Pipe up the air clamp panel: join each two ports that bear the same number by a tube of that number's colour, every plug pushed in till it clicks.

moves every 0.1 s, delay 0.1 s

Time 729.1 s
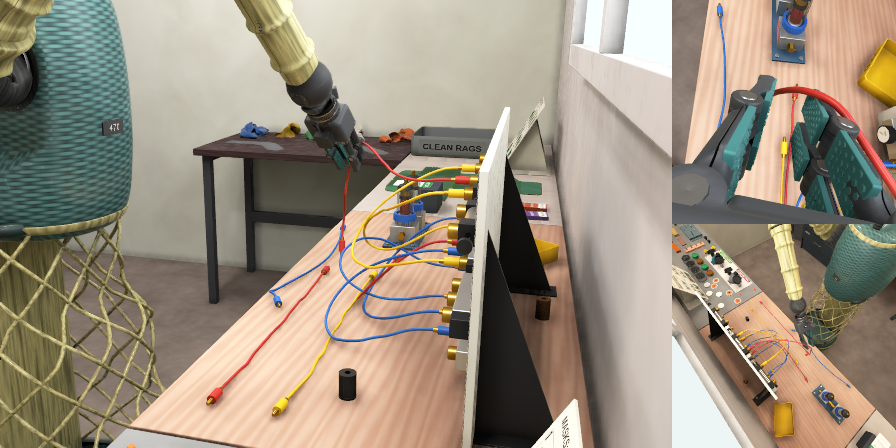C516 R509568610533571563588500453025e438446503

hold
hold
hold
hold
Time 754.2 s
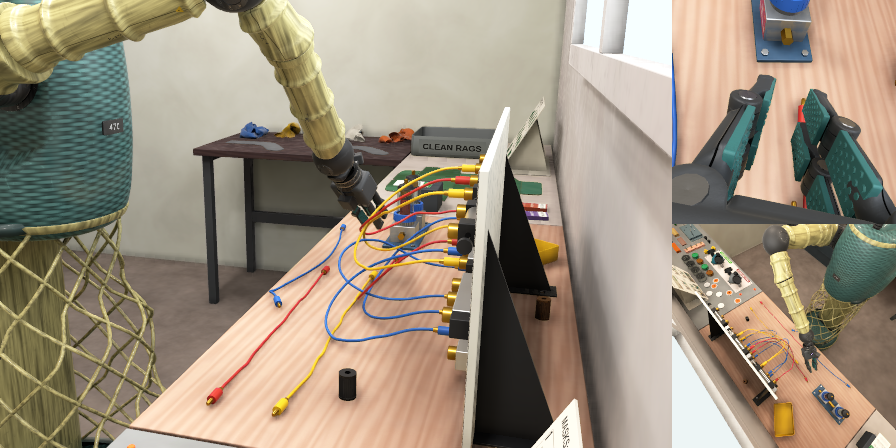C516 R525608635538571559585500447026e464484523

R520513499501496500500
R511507500
hold
hold
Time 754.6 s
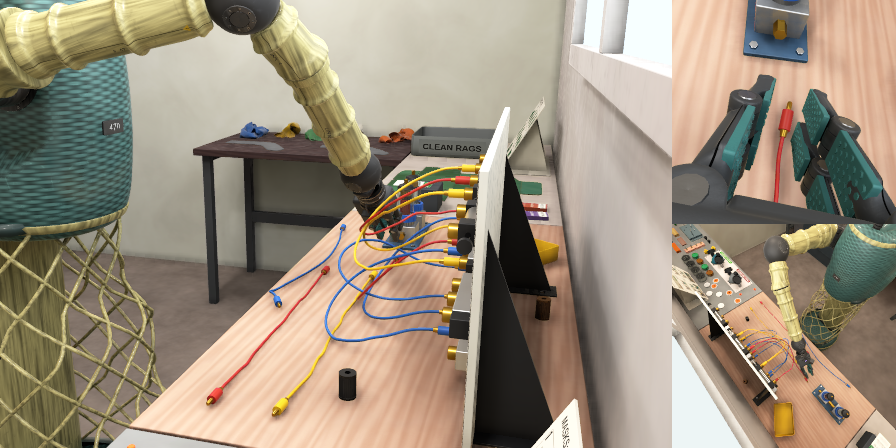C516 R533614635531571564590500456026e467491525

hold
R508510506
R515521512
R514527512499500500500
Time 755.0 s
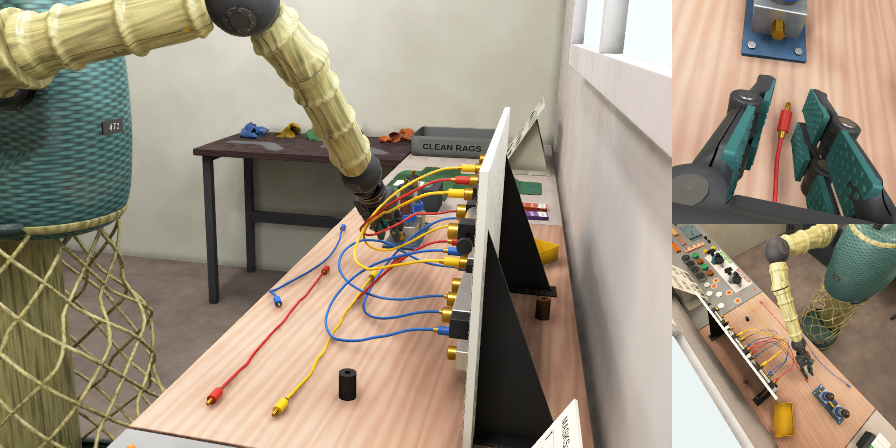C516 R534616636532570564590500455026e467493526

R510527509
R506521504
R502515501
R500508499
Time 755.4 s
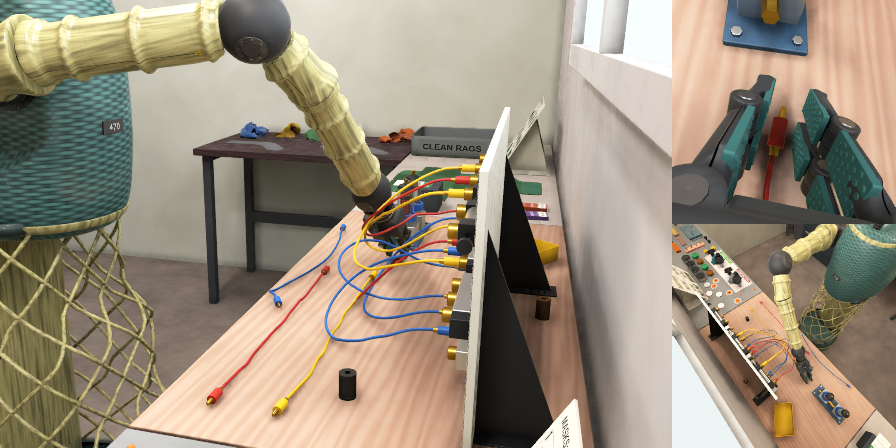C516 R539627640531571563590500456026e470503532

hold
hold
R500501500500500500490
R500501500500500500490
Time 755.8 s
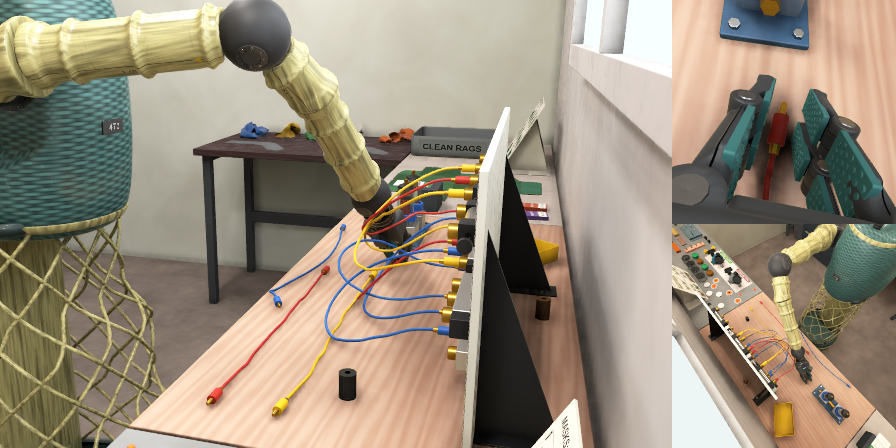C516 R539629640532571563590500456026e470505532

R500501500500500500490
R500501500500500500484
hold
hold
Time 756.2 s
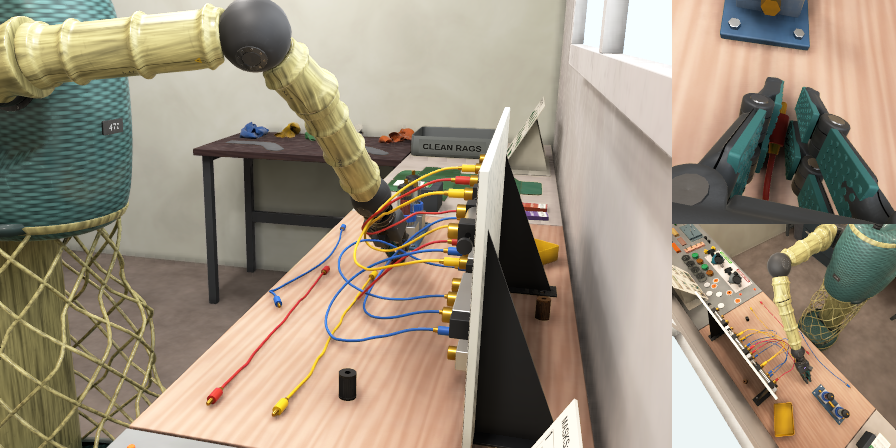C516 R539629640532571563590500456014e470506532

hold
hold
R497488501
R492476501
R478470500500503500500
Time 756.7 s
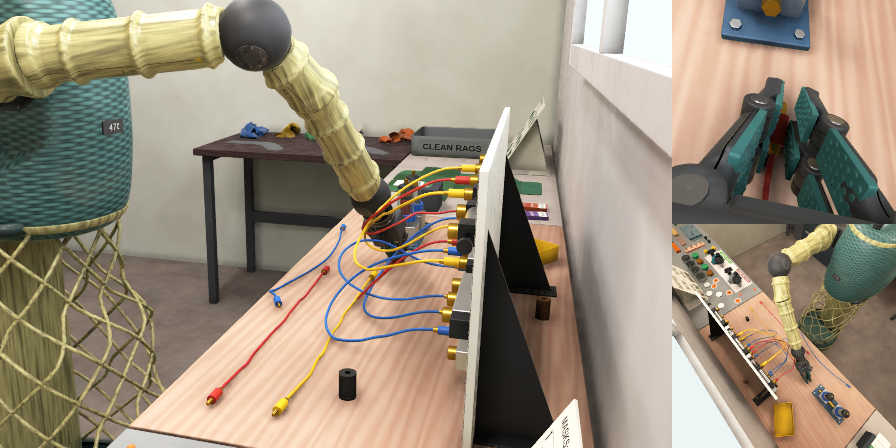C516 R538627640532571563590500455013e470504531

R464472499500506500500
R456475495500509500500e491480473
R454479490500512501500e491489468
R454479486500513501500e490492467
